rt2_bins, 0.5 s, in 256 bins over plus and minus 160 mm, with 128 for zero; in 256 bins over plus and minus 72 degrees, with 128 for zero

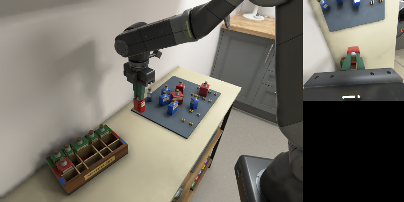R 559 -220 197, -1 0 -100, -84 54 0, 14. Base. Camera 432 375 638, 10 -79 -61, -99 -16 4

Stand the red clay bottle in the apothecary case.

0 186 202 126 128 127 125 255 128 128 128
